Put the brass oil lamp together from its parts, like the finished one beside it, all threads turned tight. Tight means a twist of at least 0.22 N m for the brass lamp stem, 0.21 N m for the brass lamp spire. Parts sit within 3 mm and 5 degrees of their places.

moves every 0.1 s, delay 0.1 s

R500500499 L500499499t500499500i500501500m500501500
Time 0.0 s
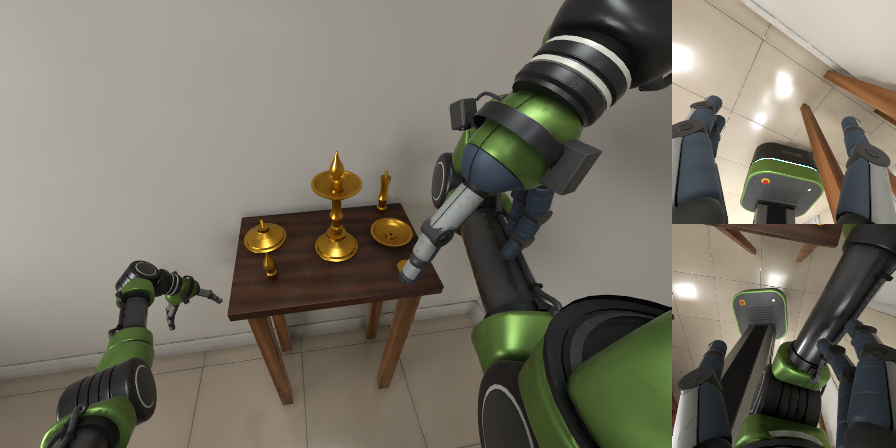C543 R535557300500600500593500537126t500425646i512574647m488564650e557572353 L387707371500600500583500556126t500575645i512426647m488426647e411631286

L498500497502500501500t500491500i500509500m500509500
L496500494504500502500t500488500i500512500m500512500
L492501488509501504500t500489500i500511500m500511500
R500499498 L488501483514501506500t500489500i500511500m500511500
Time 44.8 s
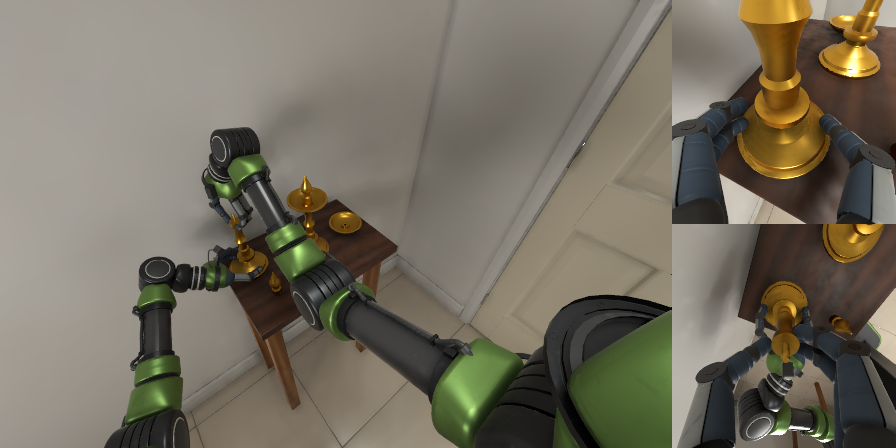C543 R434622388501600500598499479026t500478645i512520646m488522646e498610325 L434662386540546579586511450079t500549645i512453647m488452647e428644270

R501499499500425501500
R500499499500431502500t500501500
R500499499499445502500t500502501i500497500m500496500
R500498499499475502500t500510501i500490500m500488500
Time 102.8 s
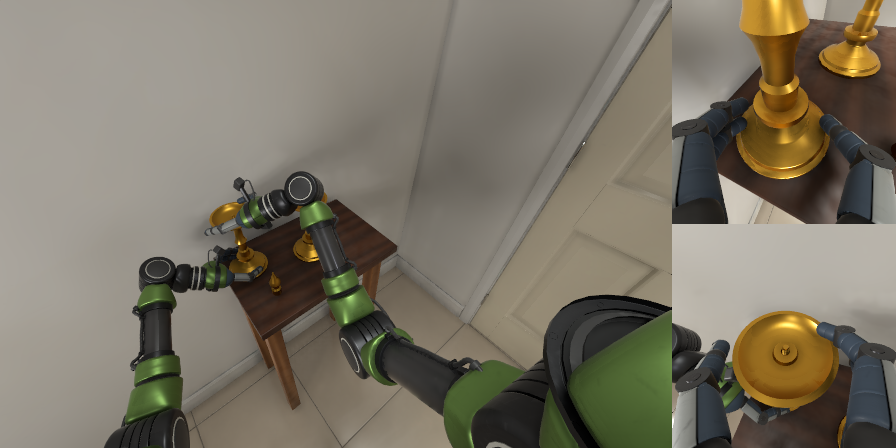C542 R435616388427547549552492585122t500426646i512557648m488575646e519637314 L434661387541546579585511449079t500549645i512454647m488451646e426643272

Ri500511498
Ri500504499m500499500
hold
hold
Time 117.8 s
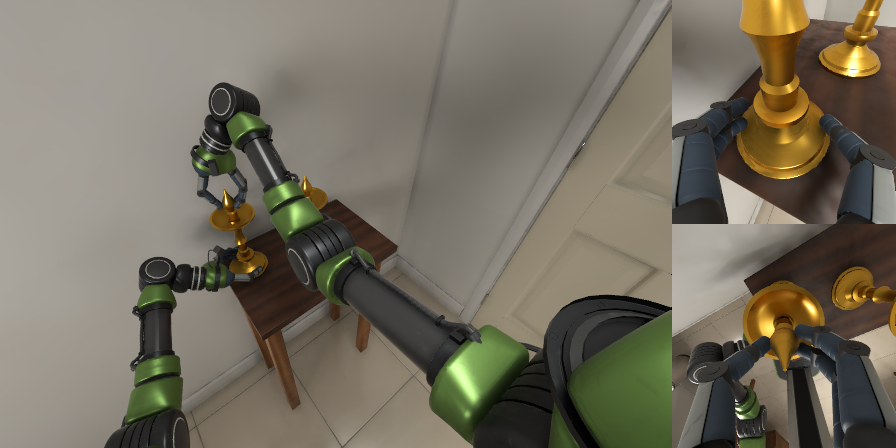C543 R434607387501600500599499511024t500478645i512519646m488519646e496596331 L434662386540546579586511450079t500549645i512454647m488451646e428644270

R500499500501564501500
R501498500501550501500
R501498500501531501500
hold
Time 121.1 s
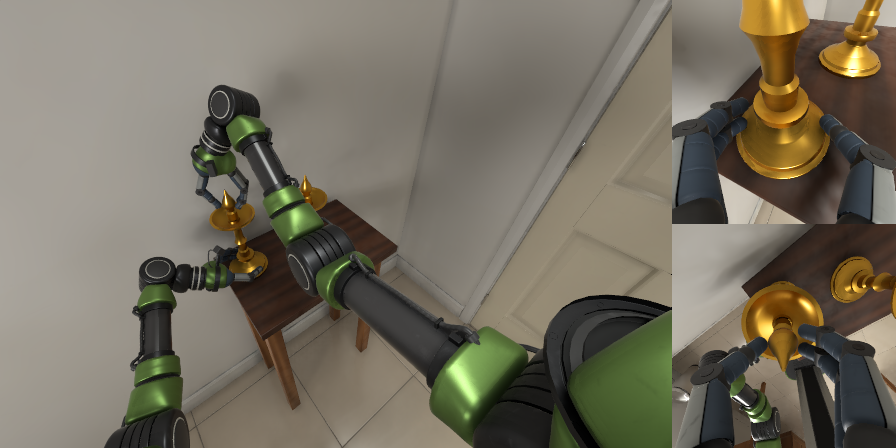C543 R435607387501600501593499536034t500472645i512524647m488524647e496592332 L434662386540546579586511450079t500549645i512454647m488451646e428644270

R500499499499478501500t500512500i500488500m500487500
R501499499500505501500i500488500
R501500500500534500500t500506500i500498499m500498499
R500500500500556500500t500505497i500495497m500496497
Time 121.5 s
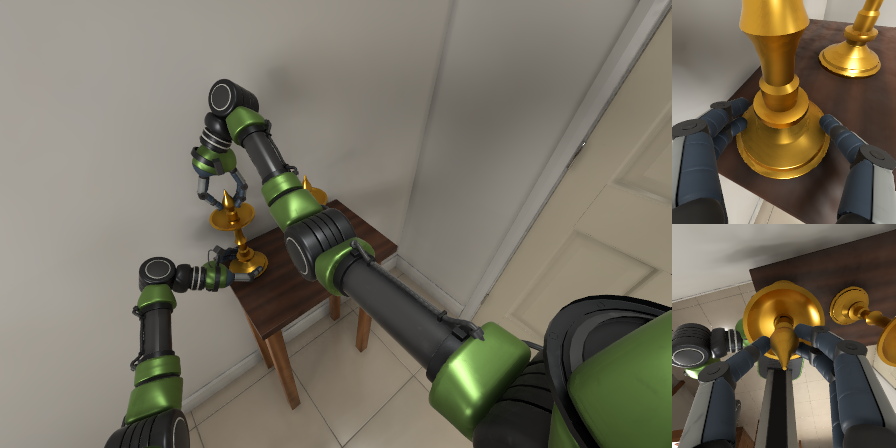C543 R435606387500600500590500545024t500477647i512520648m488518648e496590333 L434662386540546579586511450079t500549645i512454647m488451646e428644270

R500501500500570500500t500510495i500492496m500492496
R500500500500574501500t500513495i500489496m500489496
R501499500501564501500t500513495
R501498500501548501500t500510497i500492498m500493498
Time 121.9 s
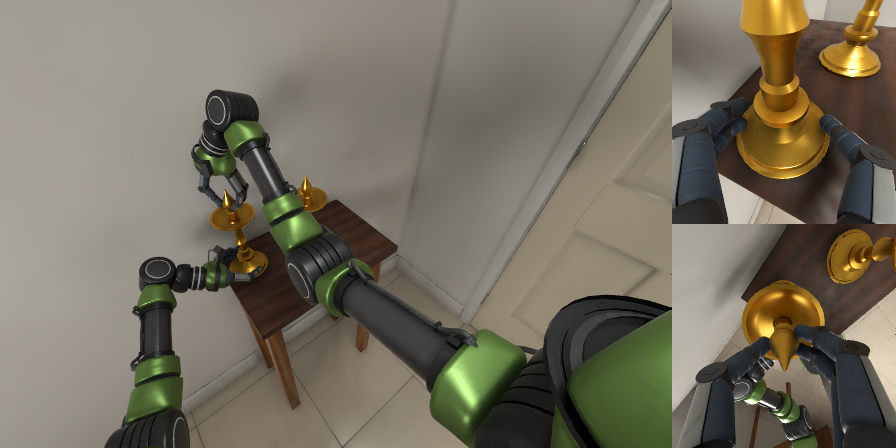C543 R435607387501600499596499473023t500478645i512519647m488517647e495601328 L434662386540546579586511450079t500549645i512454647m488451646e428644270

R501498500501521501500t500503499i500497499m500498499
R501498500501495500500t500499500i500501500m500501500
R501499500500466500500t500498500i500502500m500502500
R501499500500445500500t500497500i500503500m500503500
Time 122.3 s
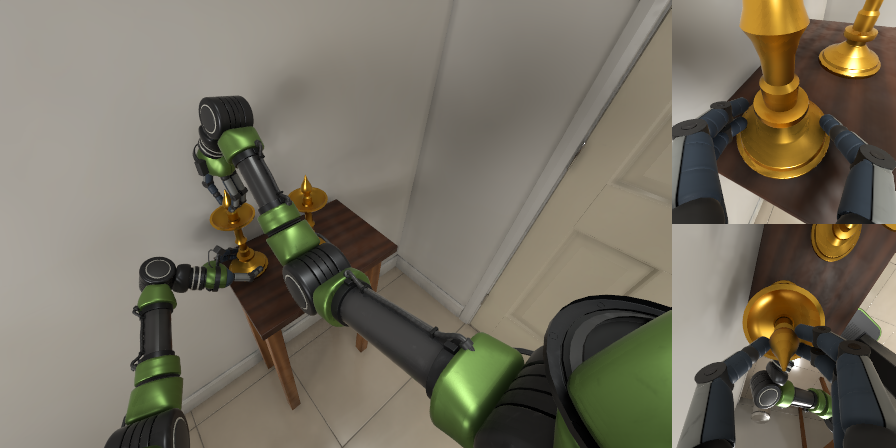C543 R435607388501600500593500465027t500476645i512521647m488519647e495602327 L434662386540546579586511450079t500549645i512454647m488451646e428644270

R501499499500430500500t500497500i500504500m500504500
R501499498500426501500t500497500
R500499498499436501500t500499500i500503500m500505500
R500499498499452502500t500504500i500495500m500495500
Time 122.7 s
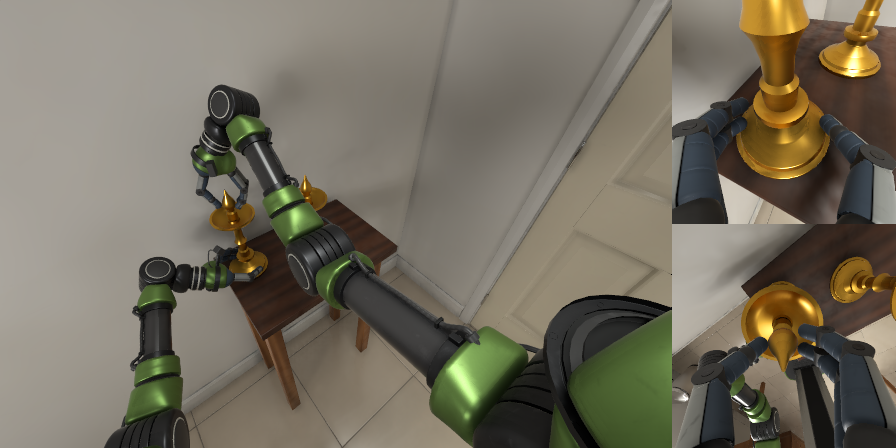C543 R435607387501600501593499536034t500473645i512525647m488523647e496592332 L434662386540546579586511450079t500549645i512454647m488451646e428644270

R500499499499479501500t500512500i500487500m500487500
R501499500500505501500t500512500
R501499500500534500500t500504500i500498499m500498499
R500501500500555500500t500505497i500495497m500496497
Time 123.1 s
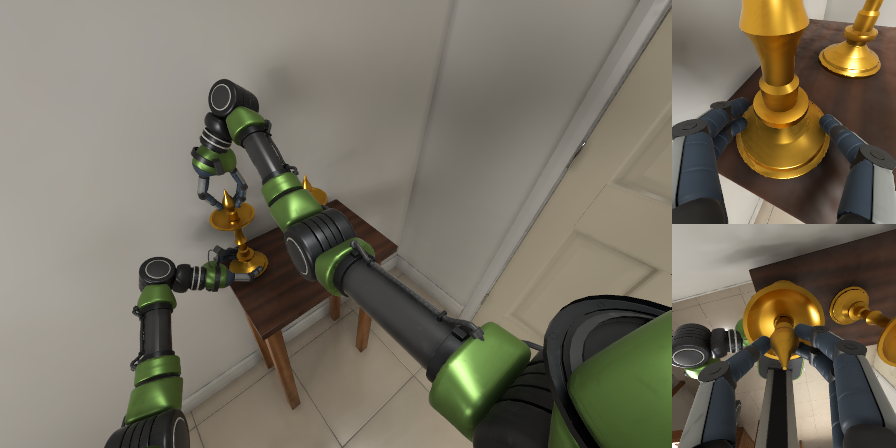C543 R435606387500600500590500544024t500477647i512520648m488518648e496590333 L434662386540546579586511450079t500549645i512454647m488451646e428644270

R500501500500570500500t500510495i500492496m500492496
R500500500500574501500t500514494i500489496m500490496
R500499500501564501500t500513495
R501498500501550501500t500514496m500490497
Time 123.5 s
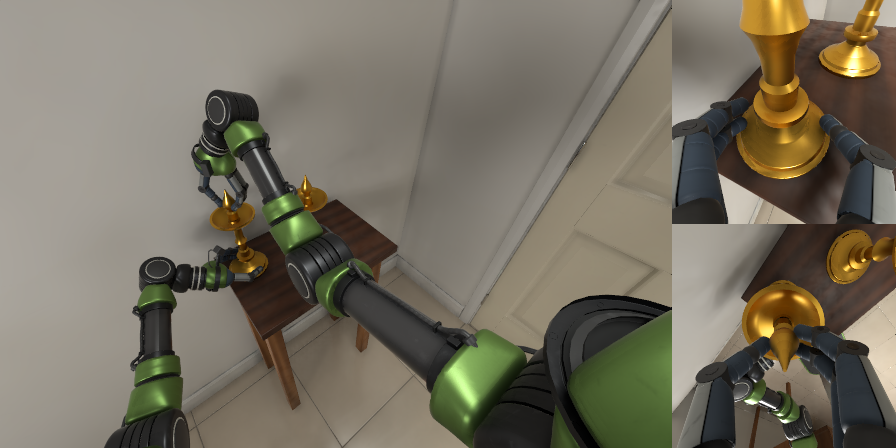C543 R434607387501600499596499473023t500478645i512519647m488517647e495601328 L434662386540546579586511450079t500549645i512454647m488451646e428644270

R501498500501531501500t500513496
hold
hold
hold
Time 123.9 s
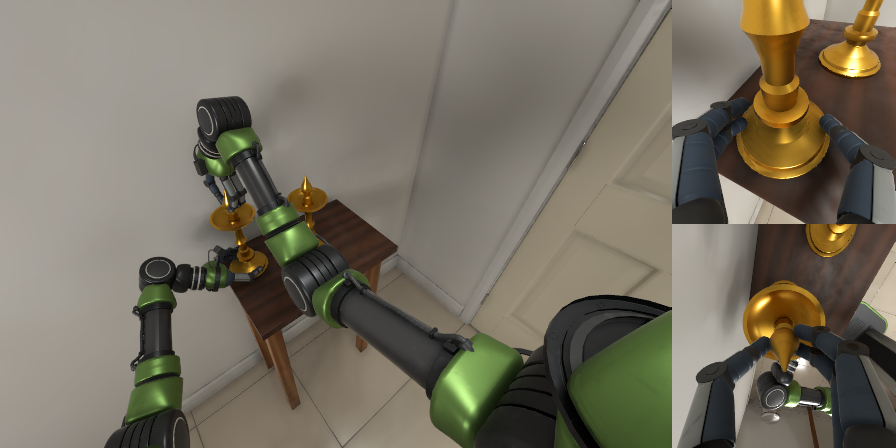C543 R434607388500600500586500449023t500478645i512519647m488517647e494603326 L434662386540546579586511450079t500549645i512454647m488451646e428644270

hold
hold
R501498500500491500500t500507498i500495498m500495498
R501498500500479500500t500499500i500499500m500499500
R501499500500459500500t500498500i500501500m500502500
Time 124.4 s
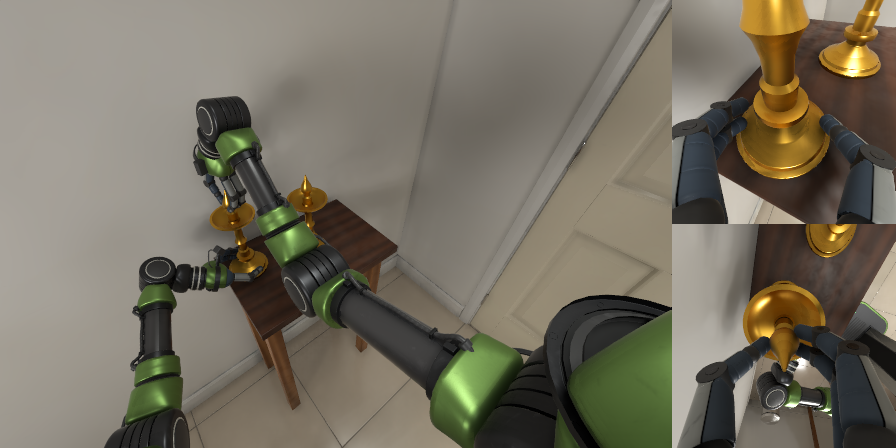C543 R434607388500600500589500454024t500477645i512520647m488518647e494603326 L434662386540546579586511450079t500549645i512454647m488451646e428644270

R501499499500442500500t500497500i500502500m500503500
R501499499500429500500t500497500i500504500m500504500
R501500499499426501500t500497500m500503500
R501499499499435501500t500499500i500504500m500505500
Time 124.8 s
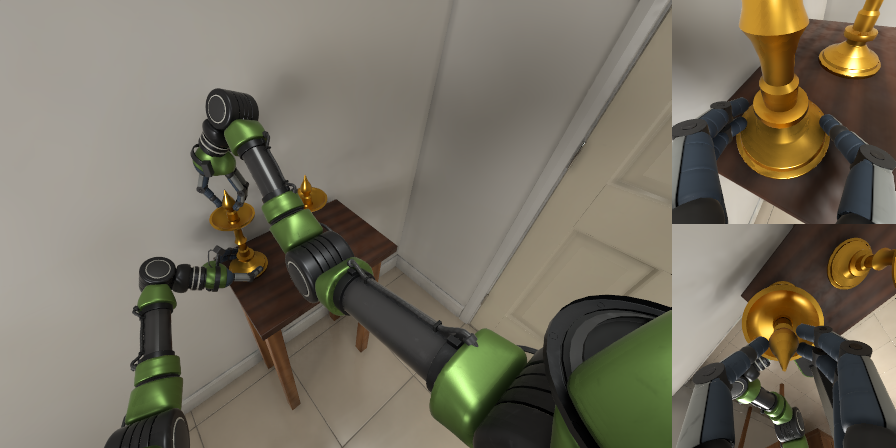C543 R435607388502600501598498518032t500473645i512523647m488522647e496595331 L434662386540546579586511450079t500549645i512454647m488451646e428644270

R500499498499451502500t500505500i500494500m500494500
R500499498500478502500t500512500i500487500m500490500
R500499499500505501500t500512500m500488499
R501500500500534500500t500501500i500498499m500498499
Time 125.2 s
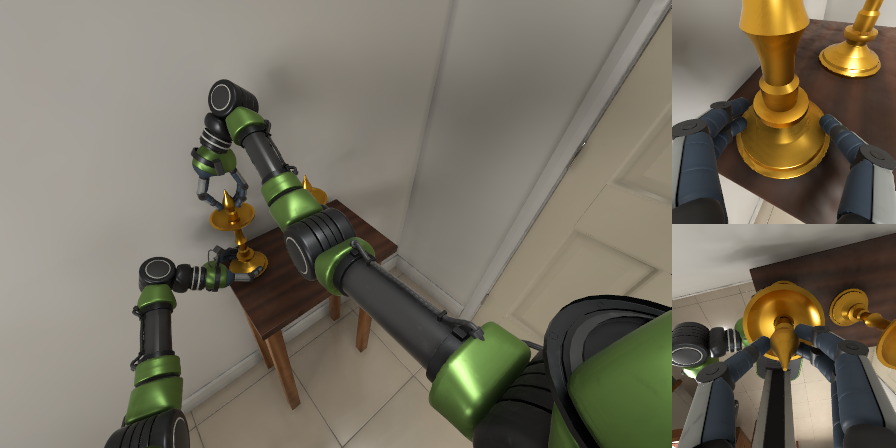C543 R434607387500600501585500552024t500478647i512519649m488518648e496588333 L434662386540546579586511450079t500549645i512454647m488451646e428644270

R501500500500556500500t500505497i500495497m500495497
R500501500500570500500t500511495i500491496m500491496
R500499500500574501500t500514494i500490496m500489496
R500499500500564501500
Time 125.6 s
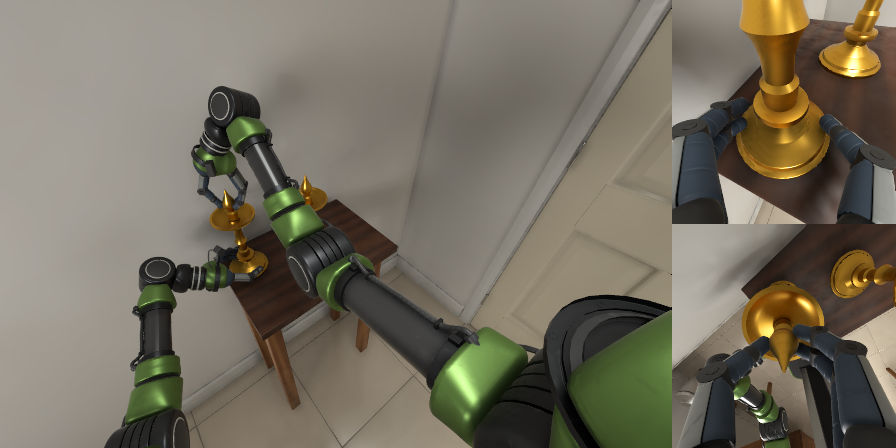C543 R435607388501600500600499491022t500478645i512518647m488517647e496599329 L434662386540546579586511450079t500549645i512454647m488451646e428644270

R500498500501549501500t500510497i500493498m500493498
R501498499501522501500t500503499i500498499m500497499
R501498499501495501500t500499500i500501500m500501500
R501499499500466500500t500498500i500502500m500502500
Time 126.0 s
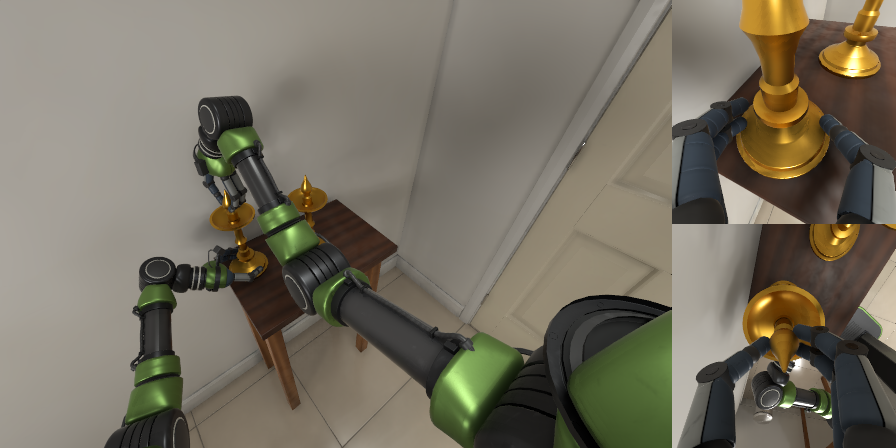C543 R435607388500600500590500456024t500477645i512519647m488518647e495603327 L434662386540546579586511450079t500549645i512454647m488451646e428644270

R501499499500444500500t500497500i500503500m500503500
R501499499500430500500t500496500i500504500m500504500
R500499499500426501500t500496500i500505500m500506500
R500499499499436501500t500499500
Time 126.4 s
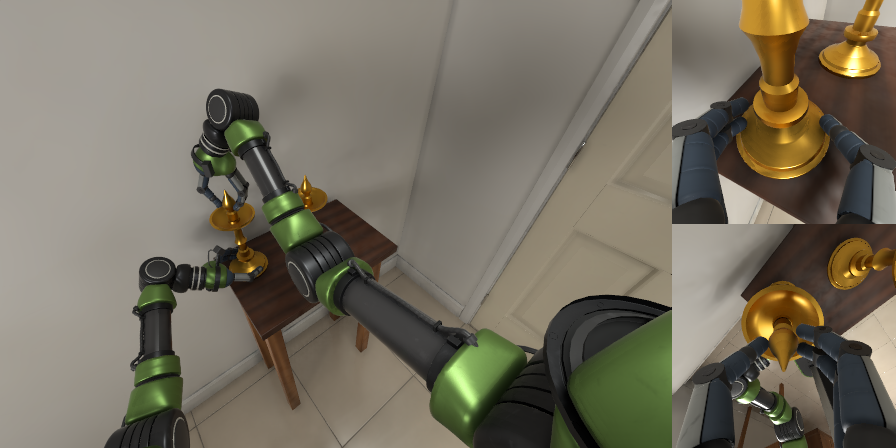C543 R435607388501600501598498518033t500473646i512523647m488523647e496595331 L434662386540546579586511450079t500549645i512454647m488451646e428644270

R500499498499451502500t500505500i500494500m500494500
R500499498499479501500t500512500i500487500m500487500
R501499499500505501500t500512500
R501499500500534500500t500506500i500497499m500498499
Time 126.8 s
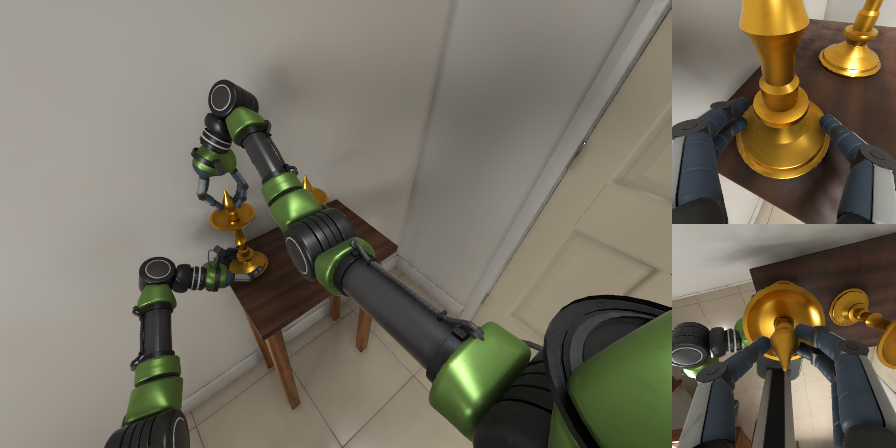C543 R435607387500600500585500552023t500478647i512519649m488518648e496588333 L434662386540546579586511450079t500549645i512454647m488451646e428644270

R501500500500556500500t500505497i500494497m500495497
R500500500500570500500t500510495i500490495m500491496
R501500500500574501500t500514494i500488495m500489496
R500499500501564501500
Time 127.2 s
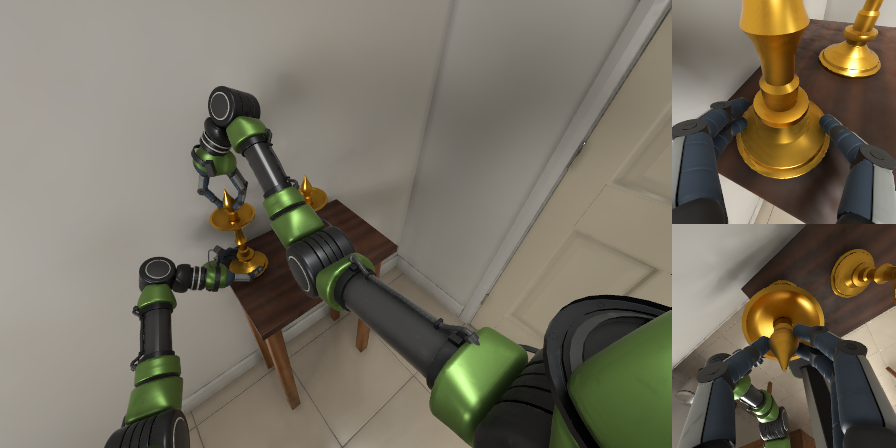C543 R435607388501600500600499491022t500478645i512518647m488517647e496599329 L434662386540546579586511450079t500549645i512454647m488451646e428644270

R500498500501548501500t500510496i500492497m500493497
R500498500501521501500t500503499i500497499m500498499
R501498500501495501500t500499500i500501500m500501500
R501498499500466500500t500498500i500502500m500502500
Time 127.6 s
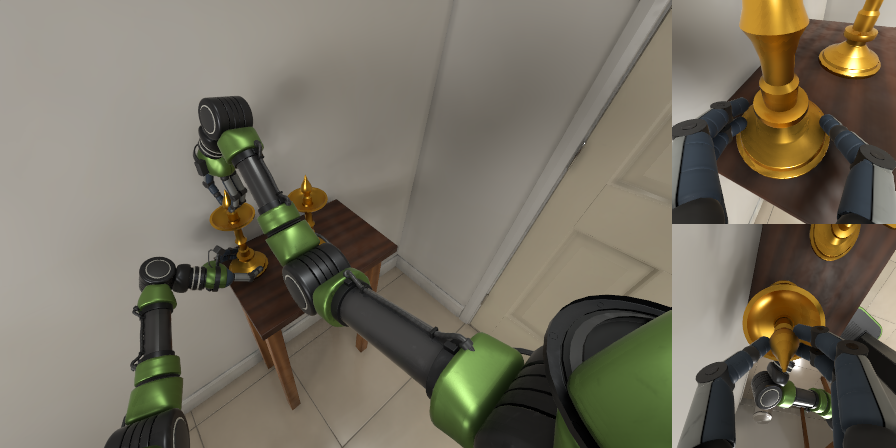C543 R434607388500600500590500457024t500477645i512519647m488518647e495603327 L434662386540546579586511450079t500549645i512454647m488451646e428644270

R501499499500445500500t500496500i500503500m500503500
R501499499500430500500t500496500i500504500m500504500
R501500499500426501500t500495500i500505500m500507500
R501499499499436501500t500499500m500505500
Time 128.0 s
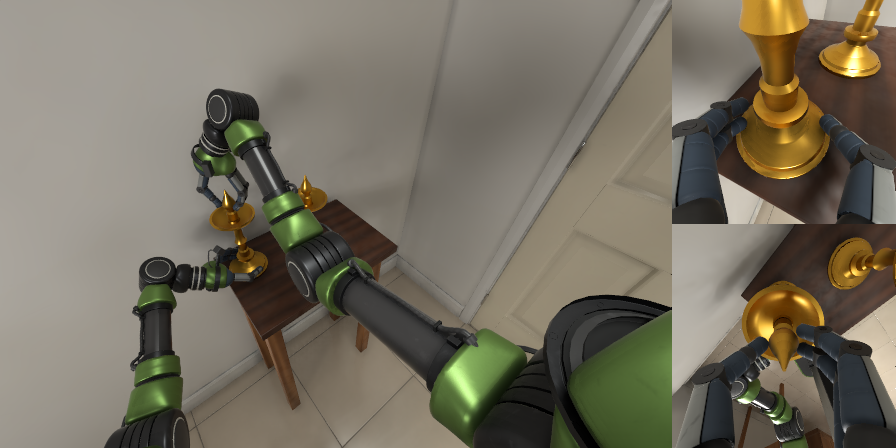C543 R435607388501600501598499519034t500472645i512523647m488523647e496595331 L434662386540546579586511450079t500549645i512454647m488451646e428644270

R500499498499452501500t500505500i500494500m500494500
R500499498499479501500t500512500i500487500m500487500
R500499499500505501500t500512500i500487499m500487499
R501500500500534500500t500506500i500499499m500497499
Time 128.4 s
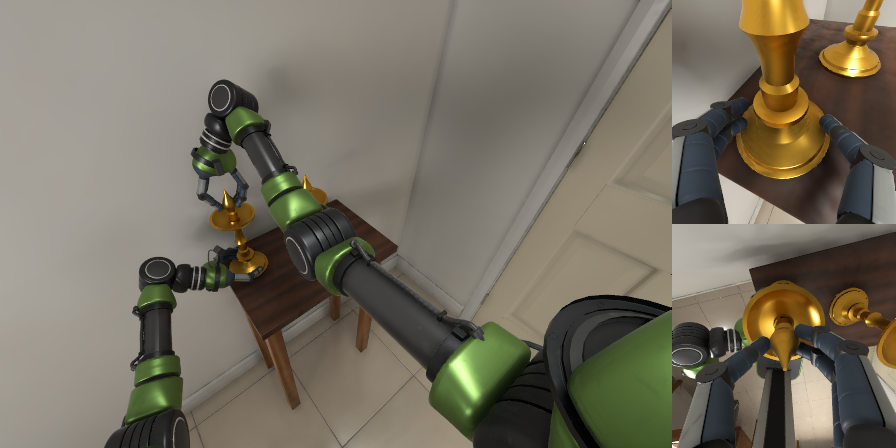C543 R435607387500600500585500552023t500478646i512519648m488518648e496588333 L434662386540546579586511450079t500549645i512454647m488451646e428644270

R501500500500556500500t500505498i500494497m500495498
R500500500500570500500t500510495i500490496m500492496
R500500500500574501500t500514494i500487496m500489496
R500499500501564501500i500489496
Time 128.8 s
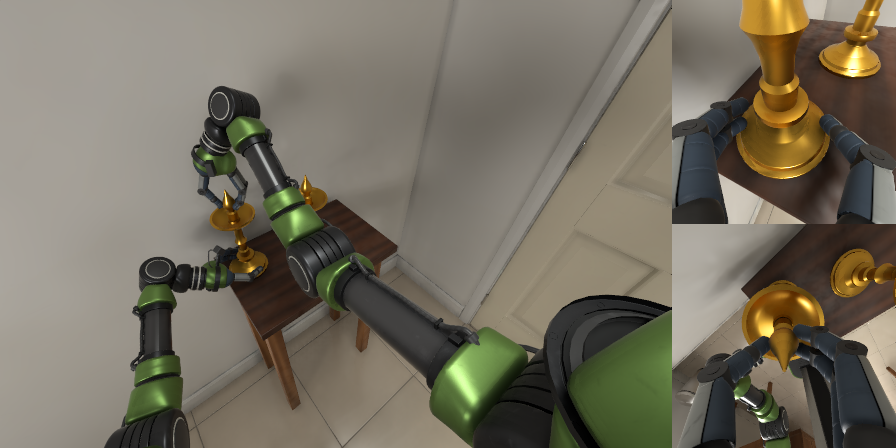C543 R435607388501600499600499491022t500478645i512518647m488517647e496599329 L434662386540546579586511450079t500549645i512454647m488451646e428644270

R500498500501550501500
R501498500501531501500t500513495
hold
hold
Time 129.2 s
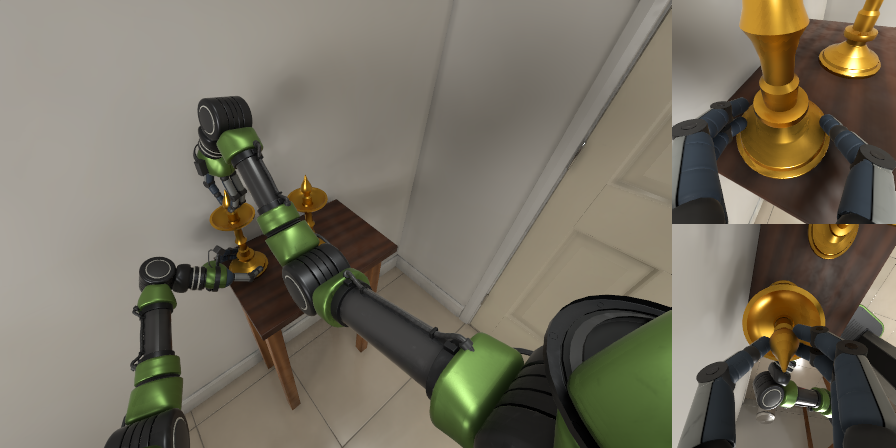C543 R435607388500600500586500449022t500478645i512518647m488517647e494603326 L434662386540546579586511450079t500549645i512454647m488451646e428644270

hold
hold
hold
R501498500500490500500t500507498i500494498m500495498
R501498500500479500500t500501500i500499500m500499500
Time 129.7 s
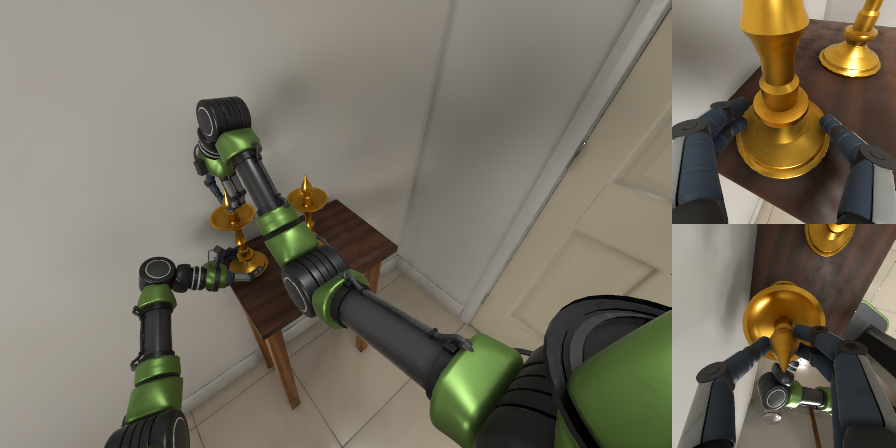C543 R434607388500600500586500450023t500478645i512518647m488517647e494603326 L434662386540546579586511450079t500549645i512454647m488451646e428644270

R501498499500459500500t500499500i500501500m500502500
R501499499500442500500t500497500i500503500m500503500
R501499499500429500500t500496500i500504500m500504500
R500500499500426501500t500496500i500506500m500507500
